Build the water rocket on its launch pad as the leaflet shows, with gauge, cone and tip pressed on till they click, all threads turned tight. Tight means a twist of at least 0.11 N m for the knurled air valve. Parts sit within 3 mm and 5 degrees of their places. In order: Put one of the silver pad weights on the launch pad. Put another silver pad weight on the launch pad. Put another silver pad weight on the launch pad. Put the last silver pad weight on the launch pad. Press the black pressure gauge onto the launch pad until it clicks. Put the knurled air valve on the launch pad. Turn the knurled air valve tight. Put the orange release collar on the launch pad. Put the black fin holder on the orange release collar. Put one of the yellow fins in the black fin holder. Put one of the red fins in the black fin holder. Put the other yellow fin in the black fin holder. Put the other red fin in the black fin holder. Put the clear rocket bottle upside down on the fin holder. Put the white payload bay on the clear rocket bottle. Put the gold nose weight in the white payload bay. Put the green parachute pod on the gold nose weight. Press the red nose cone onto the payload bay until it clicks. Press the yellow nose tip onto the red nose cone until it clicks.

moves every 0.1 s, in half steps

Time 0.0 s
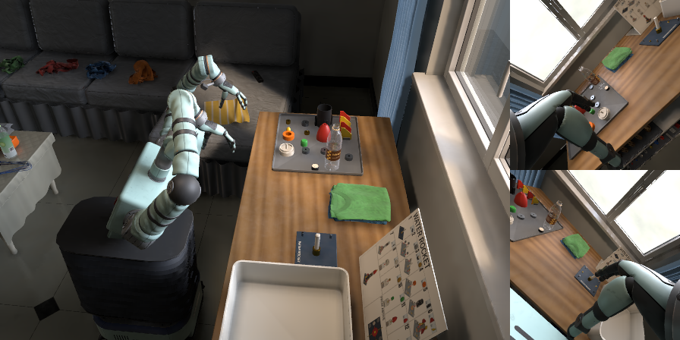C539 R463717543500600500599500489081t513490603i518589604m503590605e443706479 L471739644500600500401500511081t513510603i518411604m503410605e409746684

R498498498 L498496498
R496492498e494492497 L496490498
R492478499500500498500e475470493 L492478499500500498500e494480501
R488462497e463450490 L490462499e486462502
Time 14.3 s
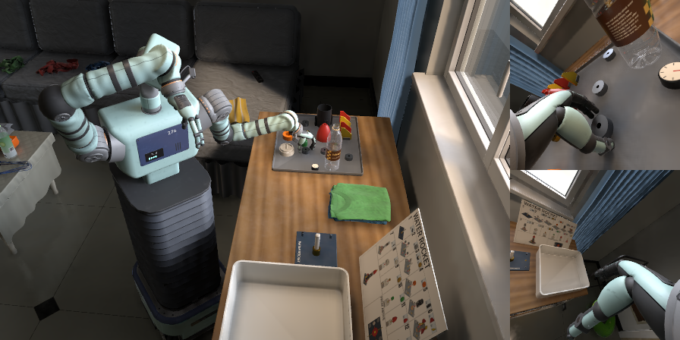C539 R452670494500600500554500416081t513490603i518589604m503590605e369642493 L552805656500600500408500460048t513491604i518430606m503431605e458774646

L498502500
hold
hold
hold
Lt500494500i500505500m500505500
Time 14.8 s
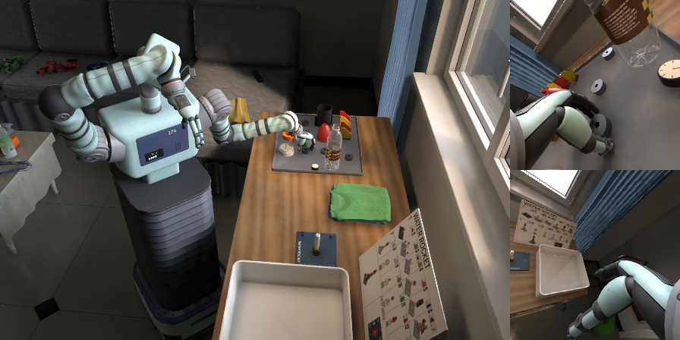C539 R452670494500600500554500416081t513490603i518589604m503590605e369642493 L552806656500600500408500460048t513491604i518430606m503431605e458775646

Lt500488500i500511500m500511500
Lt500488500i500512500m500512500
Lt500497500i500502500m500501500
Lt500493499i500503499m500501499
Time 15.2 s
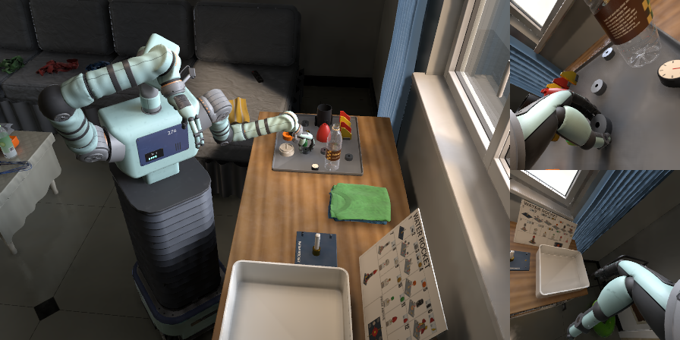C539 R452670494500600500554500416081t513490603i518589604m503590605e369642493 L552806656500600500408500460031t513483605i518440606m503439606e458775646

Lt501487497i500506498m500503498
Lt501487497i500508498m500505499
Lt501486497i499509498m500506499
Lt501487497i499510498
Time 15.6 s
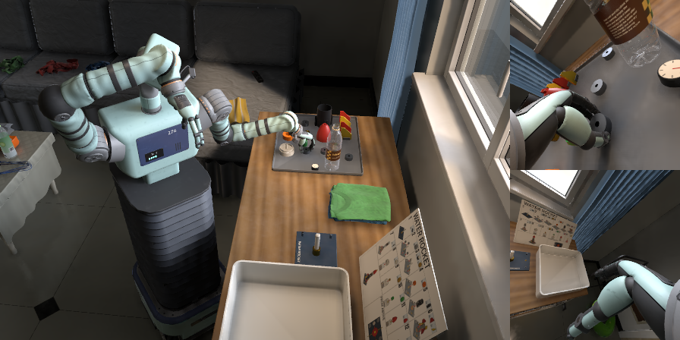C539 R452670494500600500554500416081t513490603i518589604m503590605e369642493 L552806656500600500408500460029t513480604i518440605m503439605e458775646

hold
Li500509498
L498482496500502500500
L497460488500504500500
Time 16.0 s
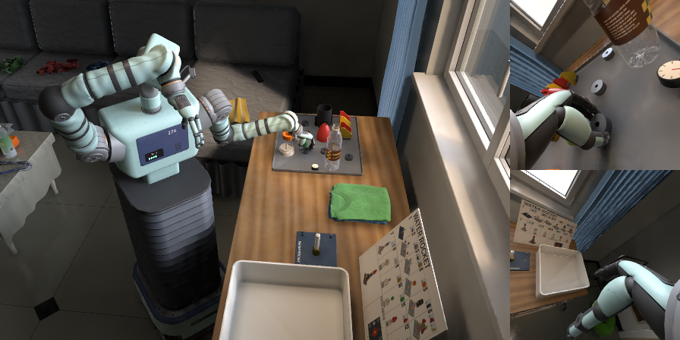C539 R452670494500600500554500416081t513490603i518589604m503590605e369642493 L552805656500600500408500461028t513481604i518440605m503440605e458774646

L498448462500510500500
R496496500 L502448424500522500500
L502456396500530500500t501485496i499510497m501506498
L502466384498534500500
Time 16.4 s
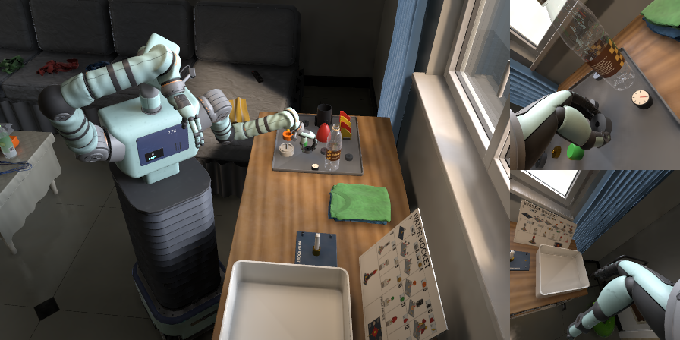C539 R452669494500600500554500416081t513490603i518589604m503590605e369642493 L552795641500600501403500474028t513481604i518440605m503440605e461774646

L504474382498536500500i499510498e529514476
L504480382498534500500
L501482380498534500500
L501484380500536500500
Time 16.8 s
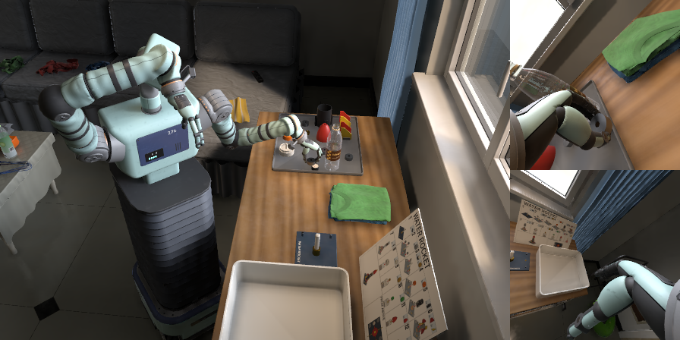C539 R452669494500600500554500416081t513490603i518589604m503590605e369642493 L553791614500600500400500500028t513481604i518440605m504440605e467777640

L501486380500536500500
L501488380498534500500
L501488380498534500500
L501490380498536500500
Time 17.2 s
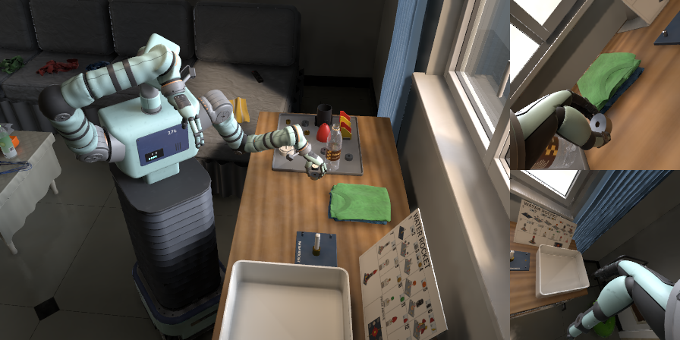C539 R452669494500600500554500416081t513490603i518589604m503590605e369642493 L554789588500600501404500526028t513481604i518440605m504440605e478779632

L503492380498536500500
L501492380498534500500e551504437
L501492380498534500500
L501494380498534500500
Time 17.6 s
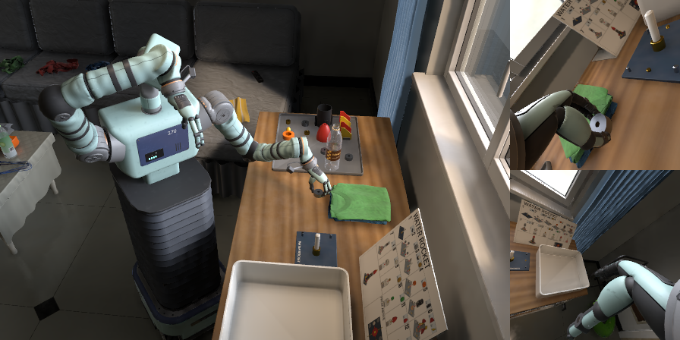C539 R452669494500600500554500416081t513490603i518589604m503590605e369642493 L554789564499600501412499548028t513481604i518440605m504440605e490779619

L501496380498536498500
L501496380498536498500
L501496380498534500500
L501498380498534500500
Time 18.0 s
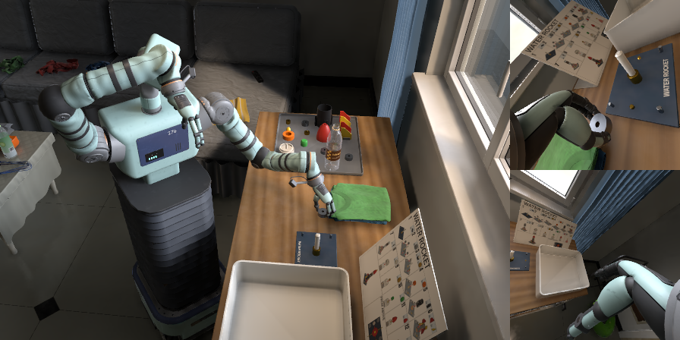C539 R452669494500600500554500416081t513490603i518589604m503590605e369642493 L555789538500600501428499569028t513481604i518440605m504440605e500776604

L501500380498534500500e534478416
L501502380498536498500e529472412
L501504380498536498500e525466413
L501506380498534500500
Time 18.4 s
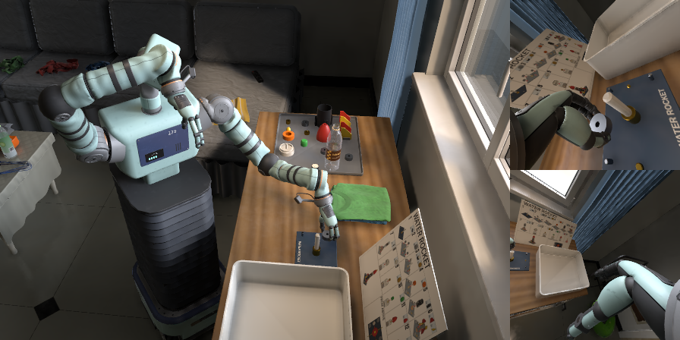C539 R452669494500600500554500416081t513490603i518589604m503590605e369642493 L556791507500600501452499588028t513481604i518440605m504440605e507770585

L500510388498532500500
L501514402498528498500
L500518428496520498500
L498522460496512498500
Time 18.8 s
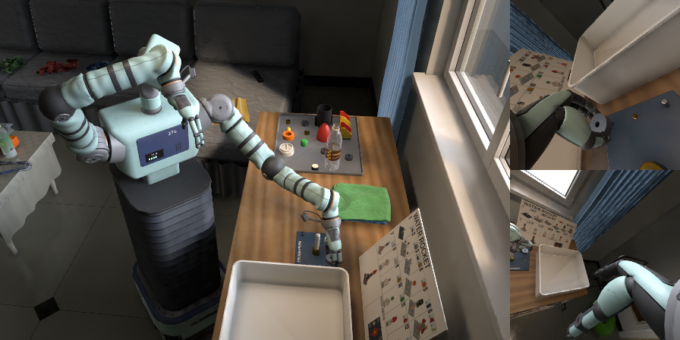C539 R452669494500600500554500416081t513490603i518589604m503590605e369642493 L557794488499600501470499595028t513481604i518440605m504440605e510760568

L497516484
L498506496
hold
hold
